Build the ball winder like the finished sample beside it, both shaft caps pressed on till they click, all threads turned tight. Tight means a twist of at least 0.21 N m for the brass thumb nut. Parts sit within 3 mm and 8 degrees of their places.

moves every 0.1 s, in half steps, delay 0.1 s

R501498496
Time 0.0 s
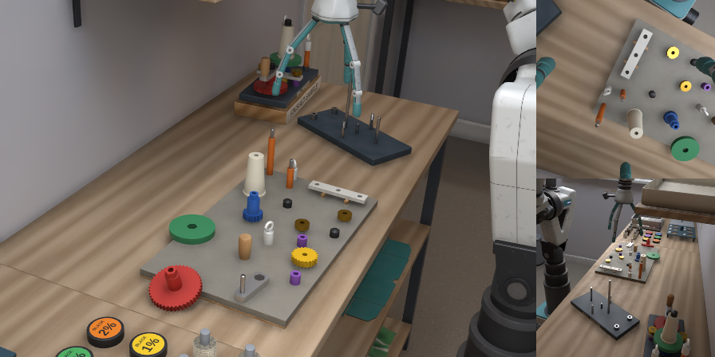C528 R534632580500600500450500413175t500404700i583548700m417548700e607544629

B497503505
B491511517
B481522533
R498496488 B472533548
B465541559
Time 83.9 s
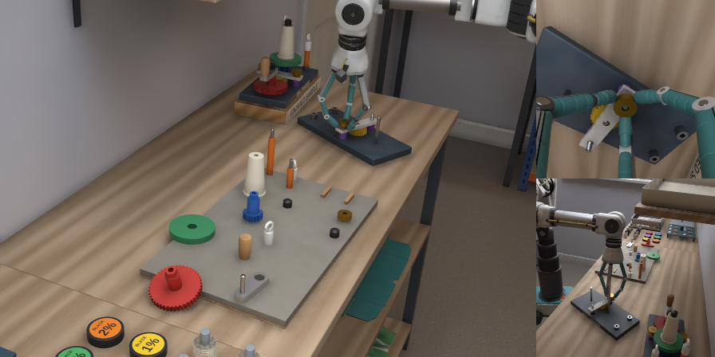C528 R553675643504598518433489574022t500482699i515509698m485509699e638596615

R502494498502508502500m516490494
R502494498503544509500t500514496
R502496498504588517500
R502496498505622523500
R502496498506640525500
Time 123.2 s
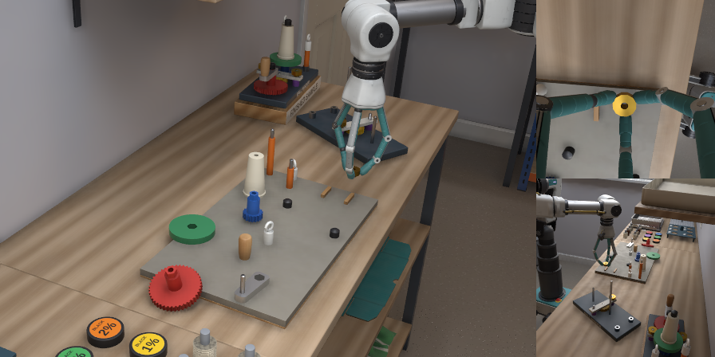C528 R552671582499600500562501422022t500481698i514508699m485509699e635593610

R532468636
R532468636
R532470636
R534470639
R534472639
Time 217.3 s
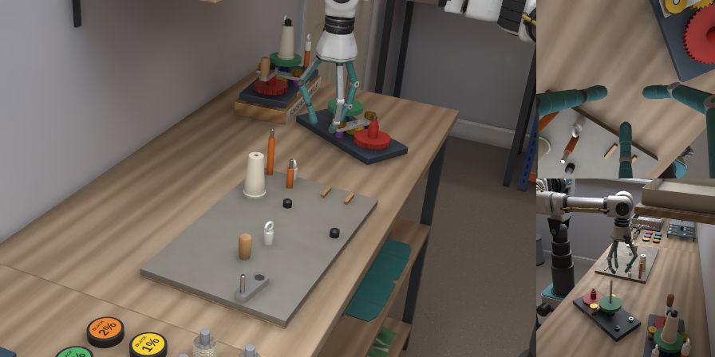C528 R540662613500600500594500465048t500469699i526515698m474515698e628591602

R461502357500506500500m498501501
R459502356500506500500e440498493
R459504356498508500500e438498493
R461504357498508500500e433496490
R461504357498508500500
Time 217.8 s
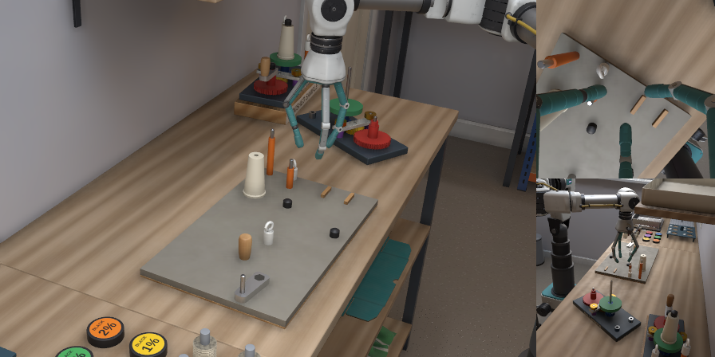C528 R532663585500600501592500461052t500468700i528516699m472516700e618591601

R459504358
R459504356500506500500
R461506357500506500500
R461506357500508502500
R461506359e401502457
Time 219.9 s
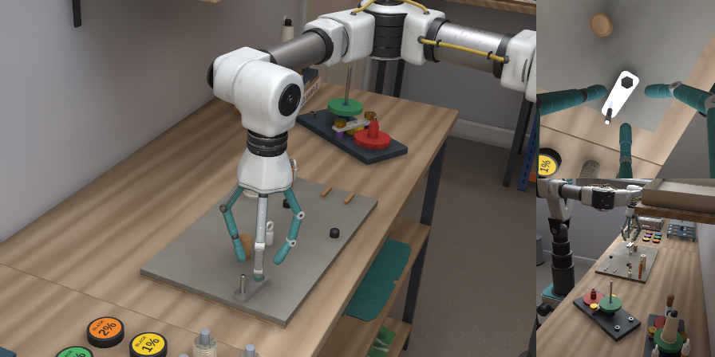C528 R505672494500600500585500447052t500468700i528516699m472516700e556595566

R500500498
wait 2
R502510500
R502522500500502500500
R502538500
R500546498
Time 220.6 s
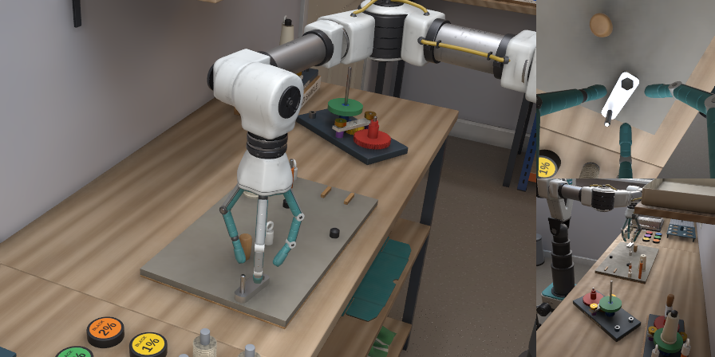C528 R505673494500600500585500447052t500468700i528516699m472516700e556595566

R500546498
R500538498t500503500i498499500m503498500
R500524498t500509500i493496500m508496500e500508500
R502514498t500512500i490494500m511494500
Rt500502500i499499500m502499500
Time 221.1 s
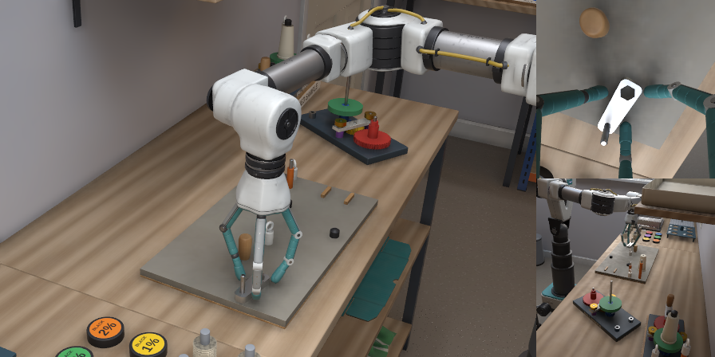C528 R505682494500600500584500446045t500472700i525515699m475514700e556600566

Rt500506498i493496498m508495498
Rt500510497i488493496m513493496
R500500498t500514496i484491495m517490494
Ri487490496m510492497
Rt500511497i493490497m501494499
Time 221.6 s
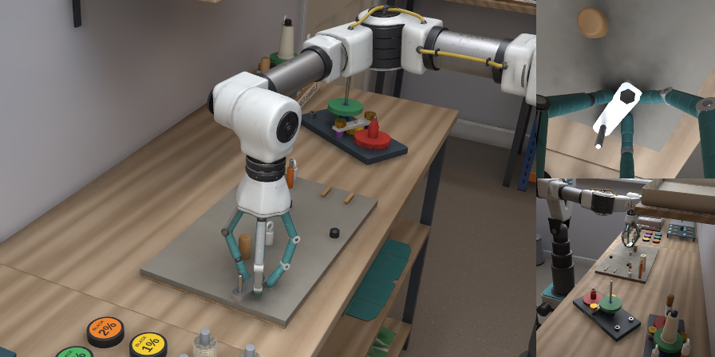C528 R505682494500600500584500446025t500478699i516512698m488510697e556599566

R504490503500498500500t500509498i497490498m497496501
R508474513500492500500i498490498m497495500
R520456539500486500500t500511497i498489498
R536446570500480500500i499493499m501494499
R550446599500474500500
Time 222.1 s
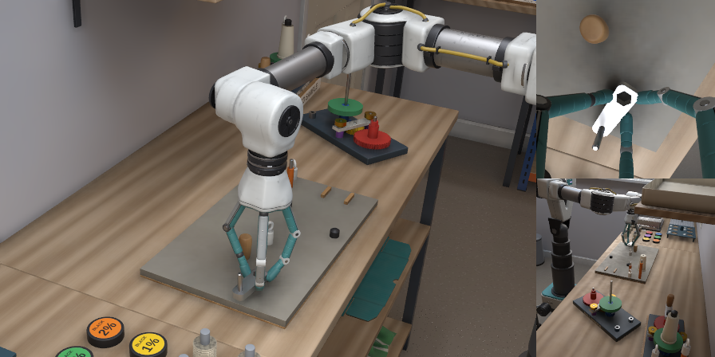C528 R506680497500600500586500449024t500479699i515509697m486509698e558598568

R559452618500470500500
R562458627500468500500t500511497i496491498m503492498
R563464631500468498500t500512496i495490497m504491497
R565468631502468498500i494490497m505491497
R565472631502468498500i495490497m504491497e625484569
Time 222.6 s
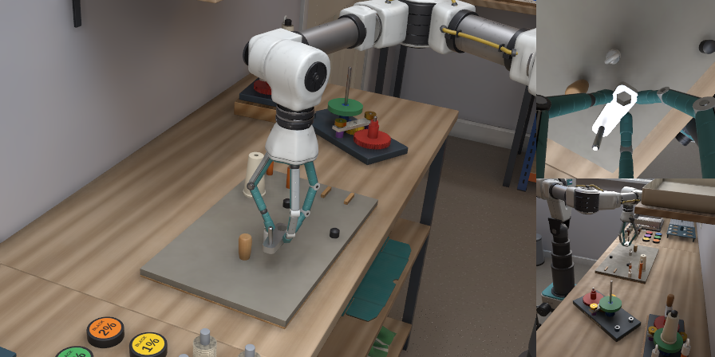C528 R515671517499600499594501465023t500479699i515509698m487509698e577593585

R565474631502470500500m503491498e630486562
R565476631500470500500e633490555
R565478631500470500500e635496547
R565480633500468498500e632500538
R565480633502468498500i496490498m502491498e629500530
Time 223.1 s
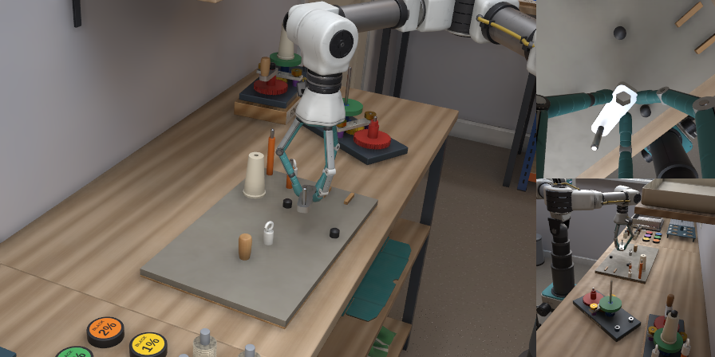C528 R529666547499600499599501488023t500478698i514508697m487508698e602591598

R565480631502468498500e620498520
R565482631502468500500
R565482633500468500500
R565484633500468500500
R565482633500468500500
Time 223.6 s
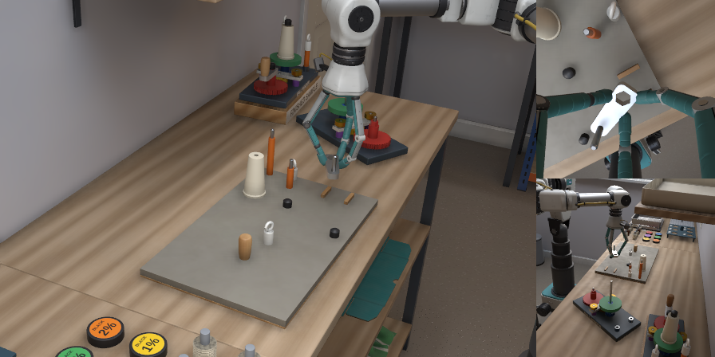C528 R542663574499600500600501510023t500478699i514508698m486507698e627591602

R565482633502468500500
R565482633502468500500
R567482633502468498500
R565482633502468498500
R565482633502468500500
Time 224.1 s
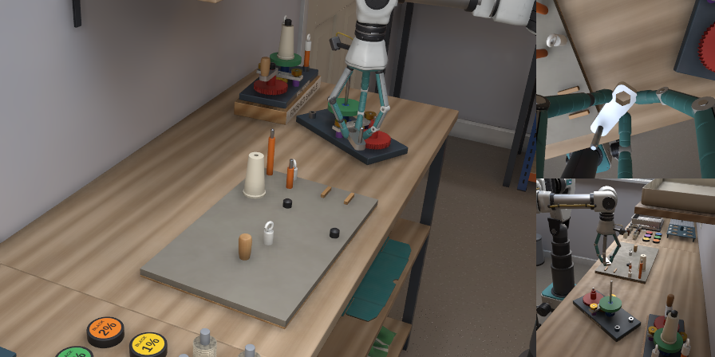C528 R554660598499600499596501529023t500478699i514508698m486507698e644592601

R565482633502468500500
R564482627502470500500
R559484618502472500500
R548490596502476500500
R535504566
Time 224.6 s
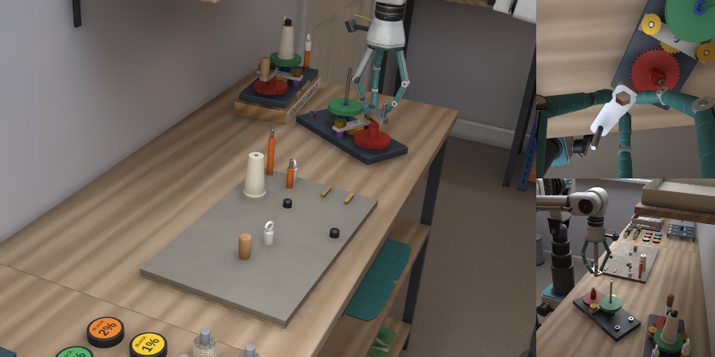C528 R567657625500600499587501549023t500478699i514508698m486507698e653592600

R521520536502490498500
R510538516
R504540503
hold
R501512496
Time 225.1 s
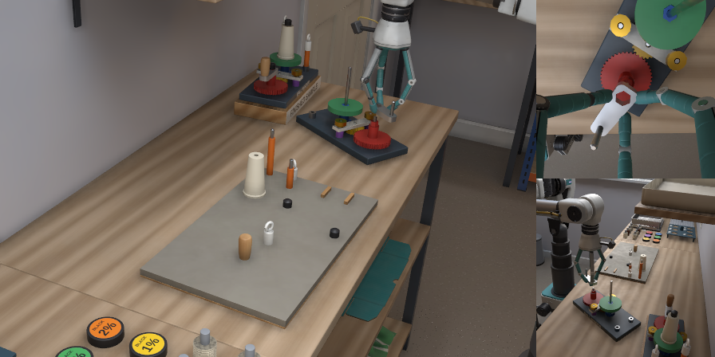C528 R572662637500600500582500557023t500478699i514508698m486507698e654593600

hold
hold
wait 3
R501494496
hold
hold
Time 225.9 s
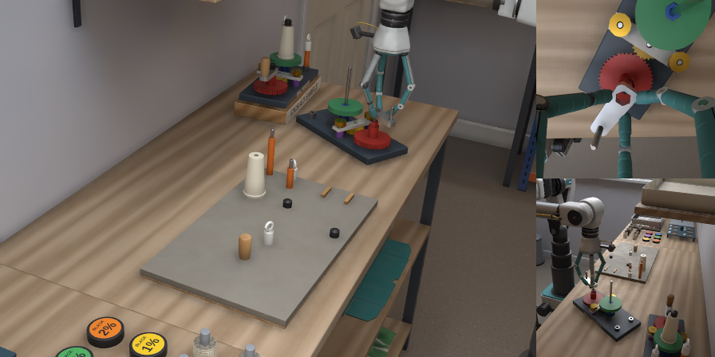C528 R572664637500600500582500557023t500478699i514508698m486507698e654593600

R500496498498498500500e498494502
R500498502496492499500
R499498504494488499500
R499500506492486497500
R499502504492488497500
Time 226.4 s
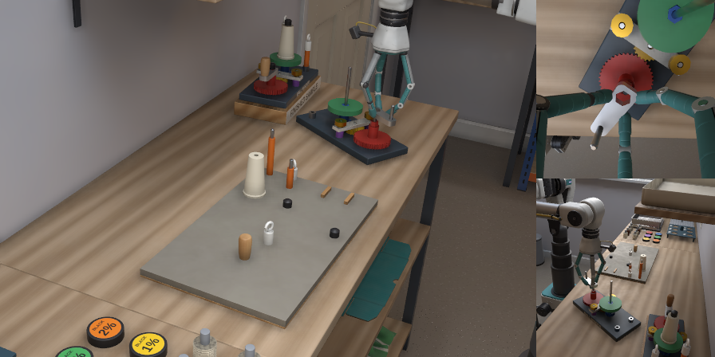C528 R572664637500600499580501560023t500478699i514508698m486507698e653593600

R500506502
R500508500
R500510498
R500510498
R501512496
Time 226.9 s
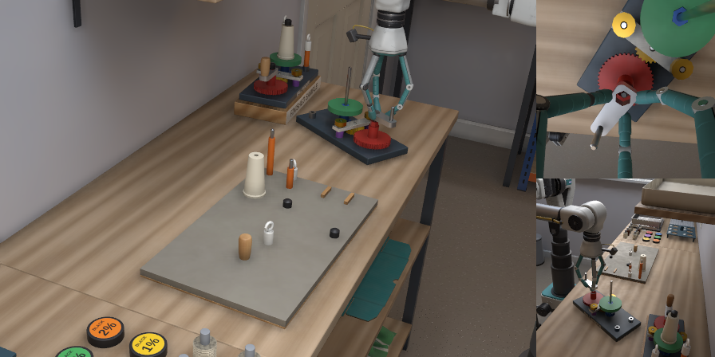C528 R572666638502600495577501564023t500478699i514508698m486507698e650593600

R501510496t500514496i497491498
R503510496
R503510496
R500510498
R500508498
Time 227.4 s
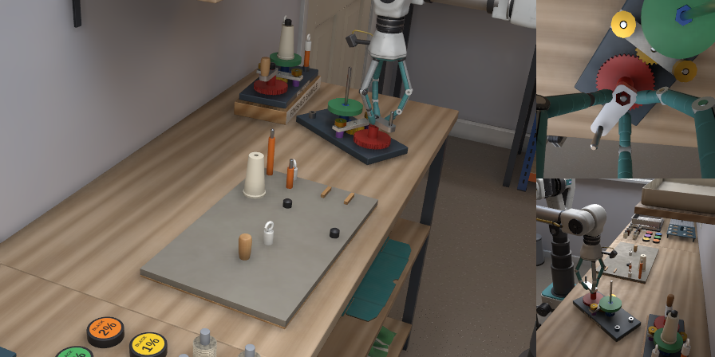C528 R572669638502600495577501564023t500478699i514508698m486507698e650593600

R500508498
hold
R501502496
hold
hold
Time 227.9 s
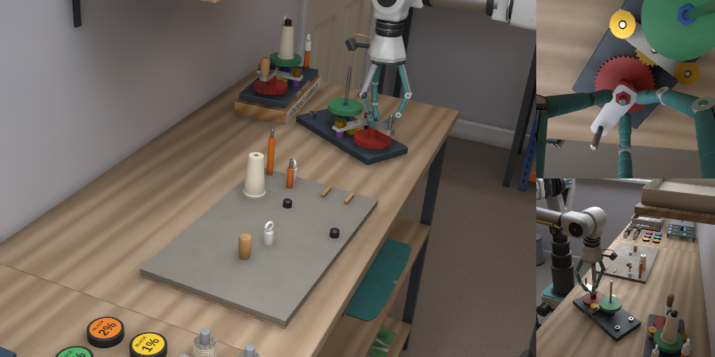C528 R572670638502600495577502564023t500478699i514508698m486507698e650594600

hold
Rt500511497i498493498m502494499
Rt500504499i499498499m501498499
Rt500499500i501500500m499500500
Rt500499500i501500500m499500500
Rt500498500i502501500m498500500
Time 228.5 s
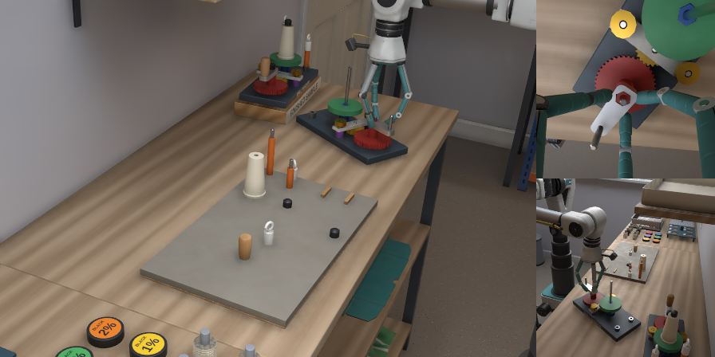C528 R572670638502600495577502564024t500477699i515509698m486508698e650594600

Rt500498500i503501500m497501500
Rt500494500i507504500m492504500
Rt500493500i508505501m491506501
Rt500496500i507504501m492505501
Rt500500501
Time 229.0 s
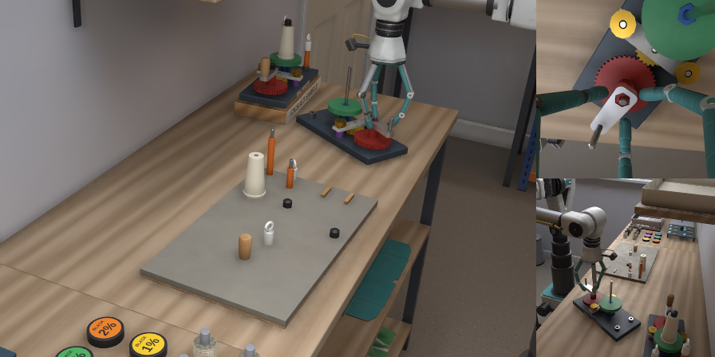C528 R572670638502600495577502564040t500470699i522513698m478512698e650594600

R500494498i502501501
hold
R500490498
R501474496
R501452496t500499500
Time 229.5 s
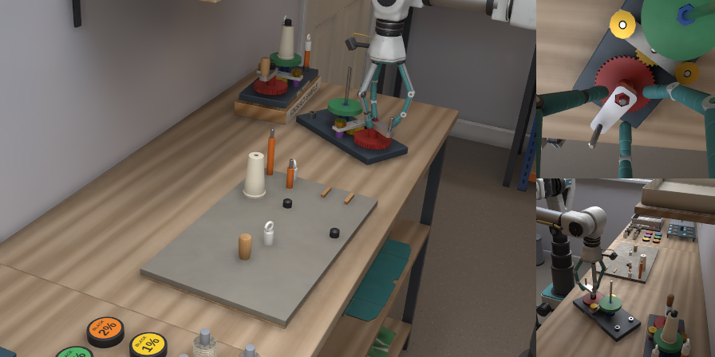C528 R572670638502600495577502564047t500470700i526515699m474515699e650594600

R501428494
R500414486
R490422460
R480438430502500500500t500503500i498499500m502499501
R469464396t500506500i496498500m504498501
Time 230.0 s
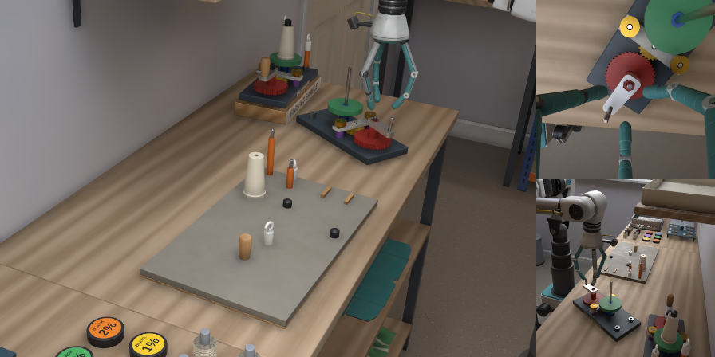C528 R571657635502600495577502564047t500469700i526515699m474515699e651592600

R462482375i496498500m504498500
R460500362t500506500i496498500m505497500
R457510358500500500500i496498500m505497500e487496504
R457518358t500503499m503498499
R457522358502500502500t500507498i492495498m508495497
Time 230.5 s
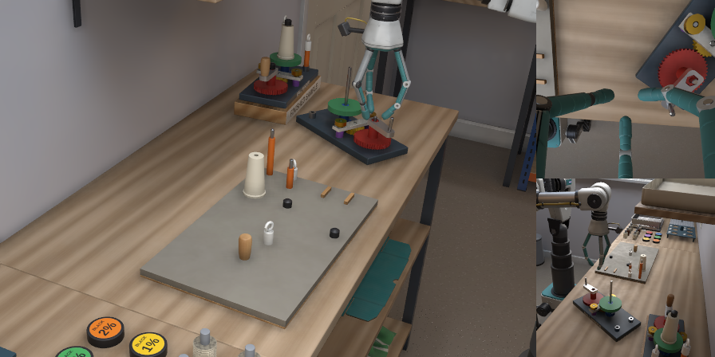C528 R564655614502600497577501564033t500478700i520512699m480511700e650591600

R459526358t500501500i499499500m502499500
R459528358t500504499i495497498m506497499
R459530358t500497501i503502501m496502501
R457530358500500500500
R457530358e422500504
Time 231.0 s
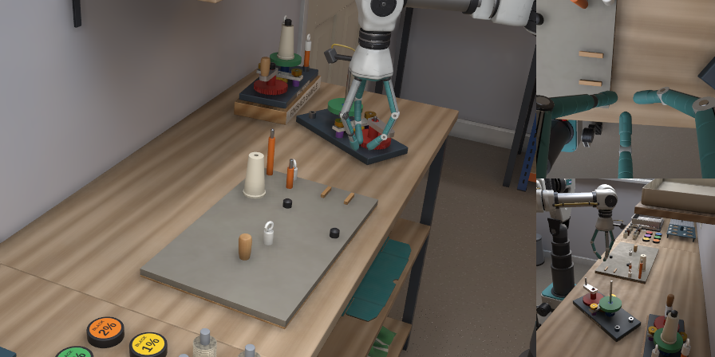C528 R555660586501600498577500564021t500482698i515509698m486508698e642591602

R459530358502500502500m499501501
R458530360
R460532361
R460532364e393508488
R461530369
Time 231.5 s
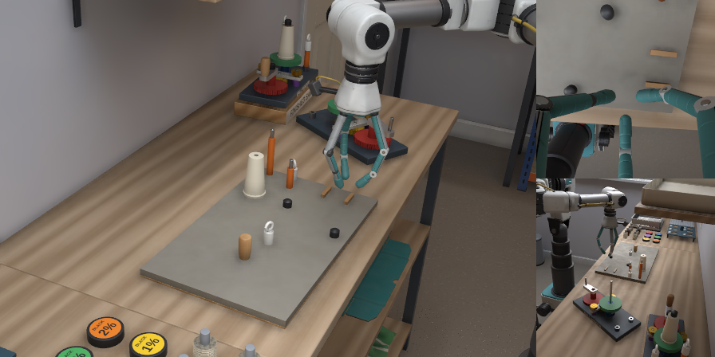C528 R545667556500600500577500564028t500479699i518511699m482510700e623592602

R468522390
R477516414
R486510447
hold
hold
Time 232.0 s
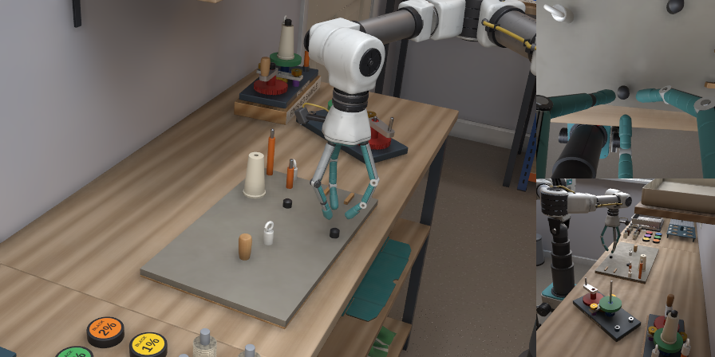C528 R540672538500600499577500564028t500479699i518511699m482510700e604593598

R501498496502500500500
hold
hold
hold
R502508498
R502520498
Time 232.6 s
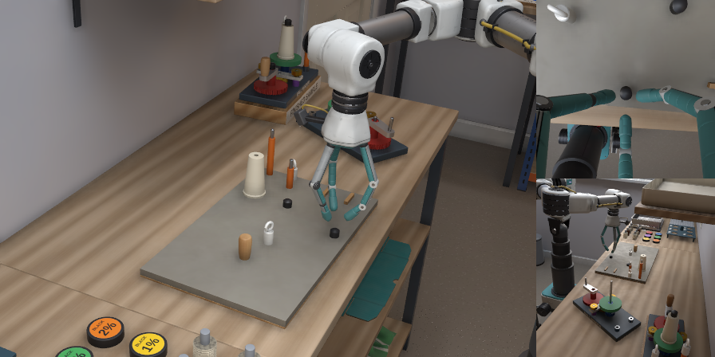C528 R539672537500600500577500564028t500479699i518511699m482510700e603593598

R505538497
R503548496t500502500i498499500m503499500
R502546498t500508500i493496500m505497500
R500538498t500510500i491495500
Rt500505500i496498500m505497500
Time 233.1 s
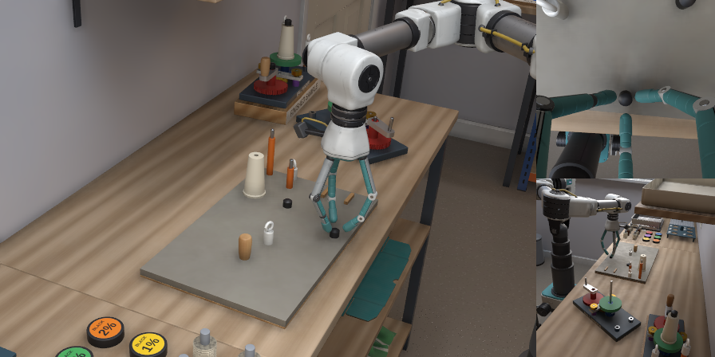C528 R540679537500600500577500564023t500483699i516509699m485509700e603597598

Rt500499500i501500500m505497500
R501504496t500504498i495497498m507496497
Rt500509497i488493496m510494496
Rt500510497i487493495
hold
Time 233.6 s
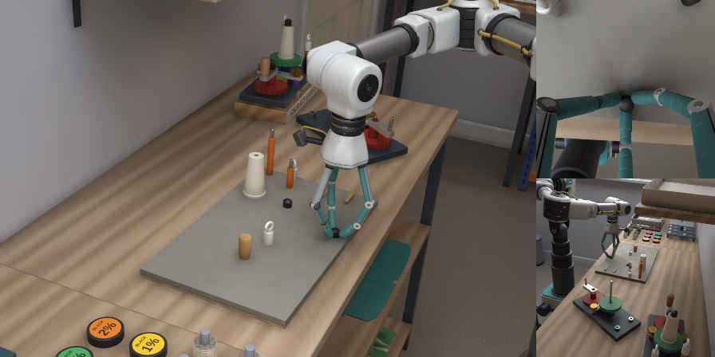C528 R540682537500600500577500564014t500487699i513507699m489507699e603598598

hold
Ri489493496
R502498498
hold
hold
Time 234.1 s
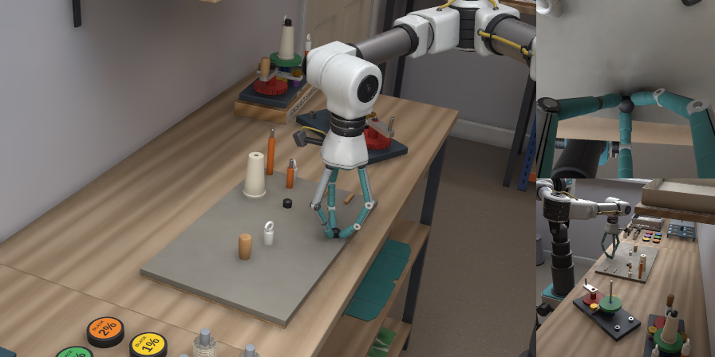C528 R540682537500600500577500564013t500488699i511507699m488506699e603598598

R506486513
R509474532m510496497
R518462565
R528456593e598476523
R535456617e614476521
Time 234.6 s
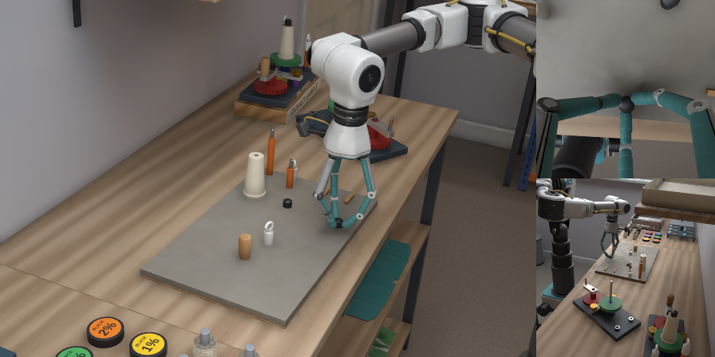C528 R541680542500600500577500564013t500489699i511507699m488507699e607597599

R539456627
R541460632
R541462634
R540464636
R540466636
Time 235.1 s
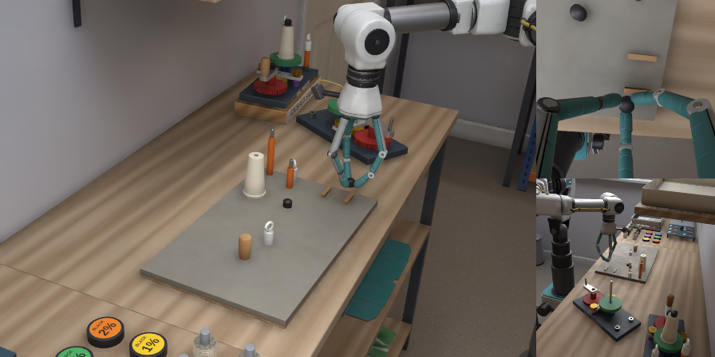C528 R549671570500600500577500564013t500489699i512507699m489507699e629593602

R540468636
R540468636
R540468636
R542468636t500507498m510494496
R542468636
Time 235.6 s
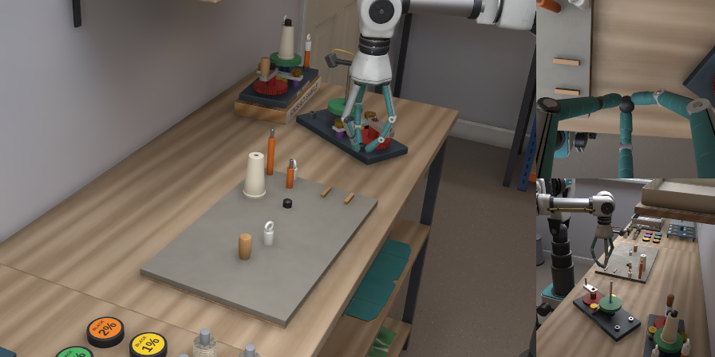C528 R557665597500600499577500564013t500489699i512507699m489507699e645593601

R542468634
R542468636e521492497
R541468634e510490498
R538470623
R534476608
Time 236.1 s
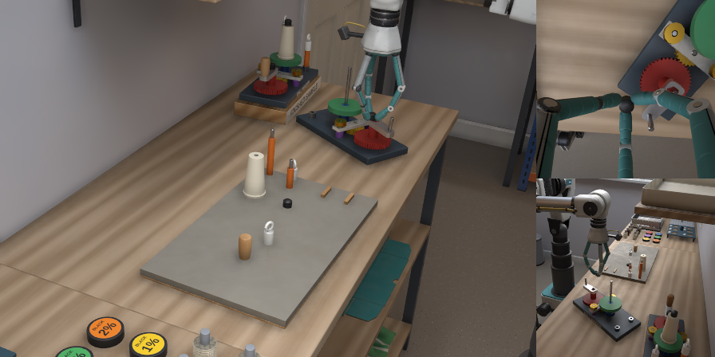C528 R565659625500600499577500564013t500488699i512507699m489507699e651592600

R525490577
R515508547
R507528521
R503540507
R502532500
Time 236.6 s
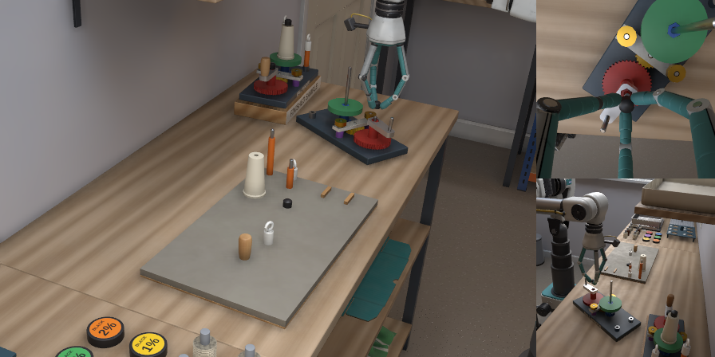C528 R569659638500600500577500564013t500488699i512507699m489507699e650592600

hold
R501504496i488492495m509495496
hold
hold
hold
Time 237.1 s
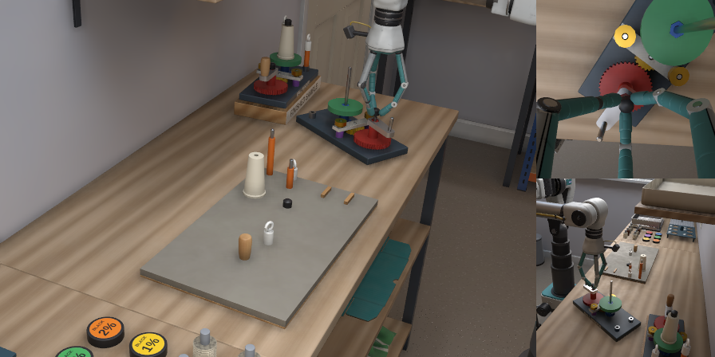C528 R569664638500600500577500564013t500488699i512506699m489507699e650592600

R503498496500500502500
R503502496
R503504494499500504500
R503506496
R503508496
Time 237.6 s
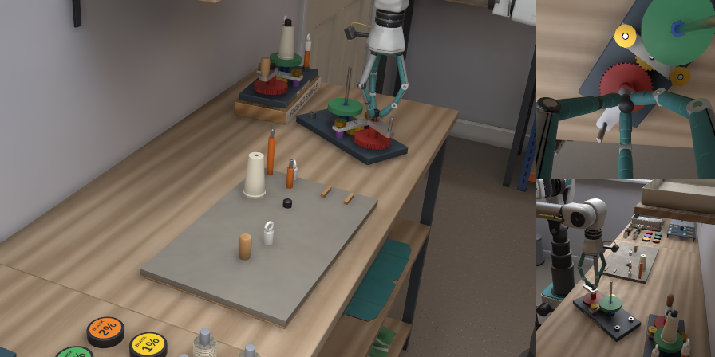C528 R569664638499600500577501564013t500488699i512506699m489507699e651593600

R501510496
R501510496
R501510496
hold
Rt501508497i487493495m508496497
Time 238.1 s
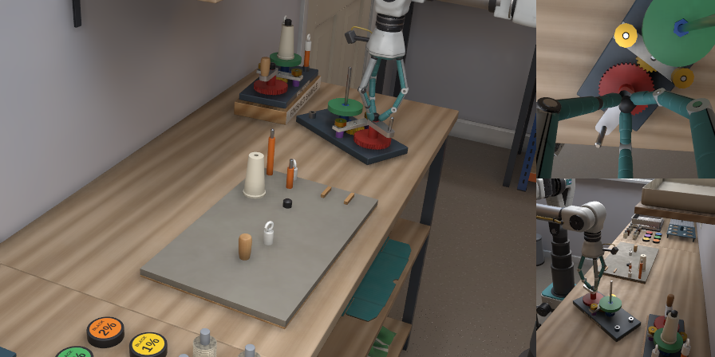C528 R569667638498600500577501564012t500488699i512506699m489507699e652593600

R500502498
Rt501509497i485491494m511495496
Rt501510496i484490493m513493495
Rt501511496i484489493m514493495
Rt501508497i488492495m510495496
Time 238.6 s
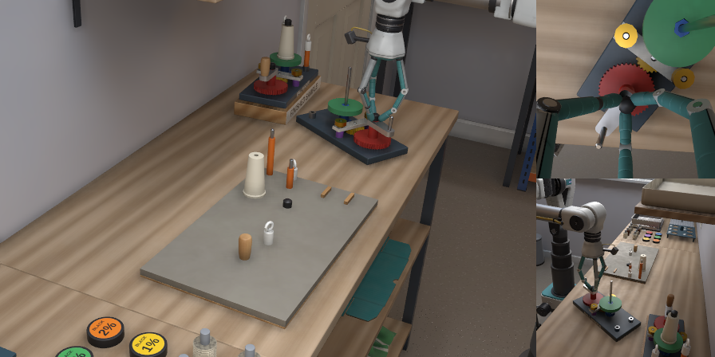C528 R569667638498600500577502564012t500489699i511507699m488507699e652593600

Rt500503500i496497499m504498499
R502498498t500499500i501500500m500501500
Rt500499500i501501500m499501500
R500494498t500498500i501501500m498501500
R500486498t500498500i502501500m498501500
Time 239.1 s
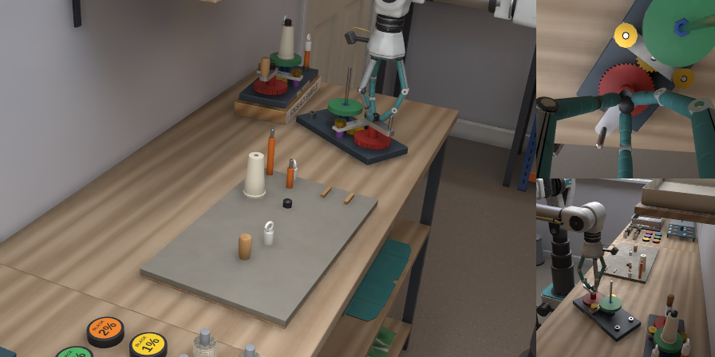C528 R569667638498600500577501564015t500487699i513507699m487507699e652593600

R502478498t500497500i503502500m497502500
R502472498t500496500m498501500
R503470496i502501500
R503478496t500498501m499501501
hold
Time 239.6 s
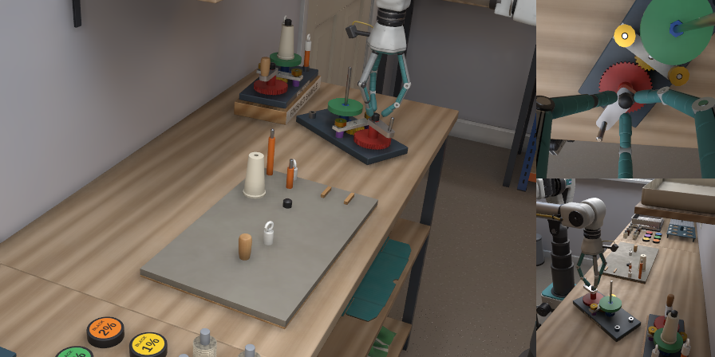C528 R570663638498600500577502564023t500482699i516509699m484509699e652593600

Rt500499500
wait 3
Rt500504501i497498501m505497500
R500498498
Rt500505500i496498500m505497500
R501500496t500506500i495497500m505497500
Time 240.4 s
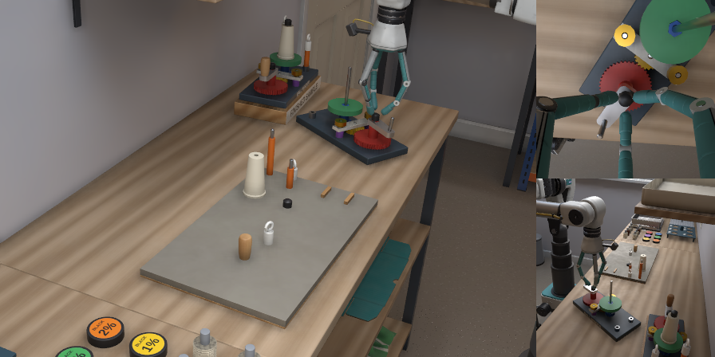C528 R570663638498600500577501564019t500484700i514508700m487508700e652592600

R501500496t500506500i495497500m505497500
R501500496i496497500
R501502496t500505498i495497498m506497498
R500504498t500501500i499499500m500500499
R501508496m499500500
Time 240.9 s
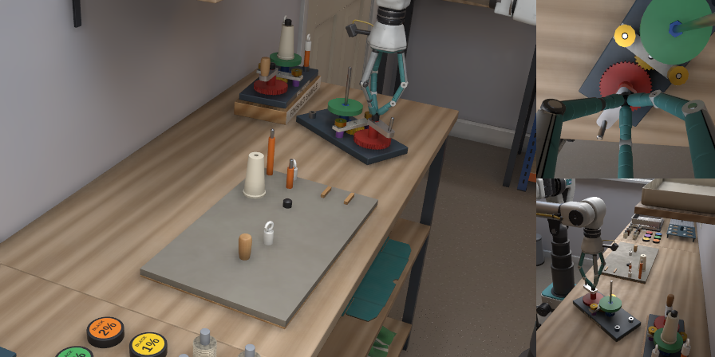C528 R570663638498600500577501564003t500492699i507504699m494504699e652593600

R500512498m498501501
R501518496
R500522498t500499500
R502526498
R502530498
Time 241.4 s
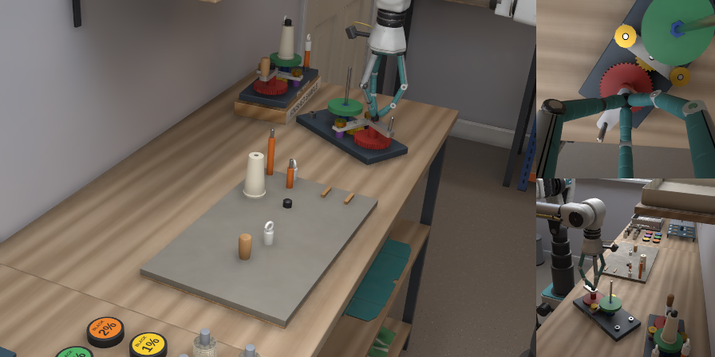C528 R569664638498600500577502564005t500492699i509505700m492505700e652593600

Ri498498500
Rt500502499i495497498m504497498
R502526500t500505498i491494496m509494497
Ri491494497
hold
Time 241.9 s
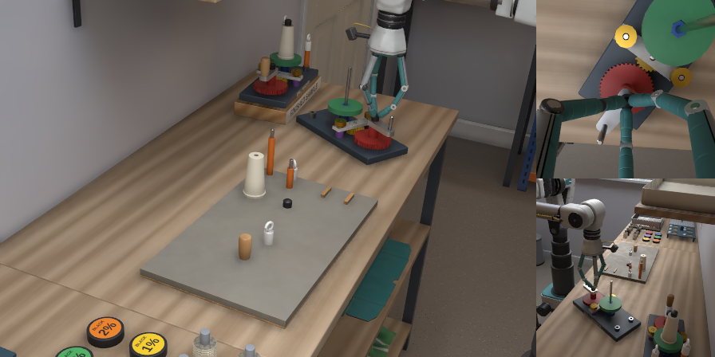C528 R569665638497600500577502564005t500493698i509506698m491506698e652593600

hold
R502508500t500502500i495497499m505497499
R502492500t500501500i499500500m501500500
R502484498498508498500t500499500i501501500m499501500
R501478496498516498500t500498500i502501500m498501500
R495468491498530500500t500497500i503502500m498502500
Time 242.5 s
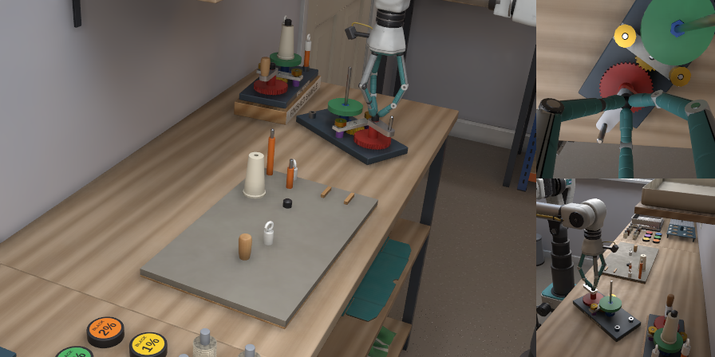C528 R569664638499600499578501562007t500492698i509506699m491506698e651593600

R489462482496540499500t500495500i504502500m496502500
R482464473496546499500t500492501i505503501m495502501
R476470468494550499500t500493501i505502501m495502501
R473478464494552499500t500495501e485488504
R471482461494552499500e484494502
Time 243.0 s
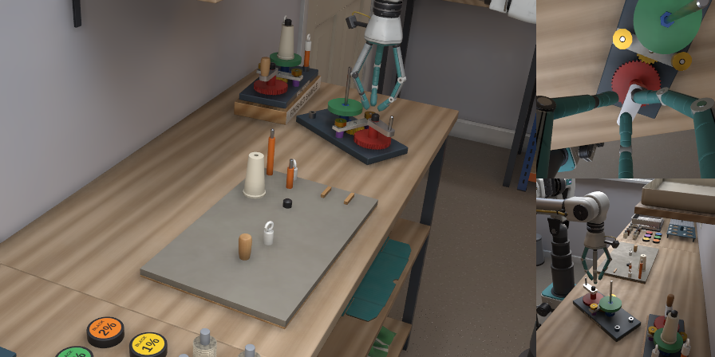C528 R566658635499600497593503538022t500483699i515509699m485509699e649592601

R469486461494552499500t500498500e481494503
R469490461494552499500t500499500m499500500
R471494461494552499500
R470494459494552499500
R470496459496552499500
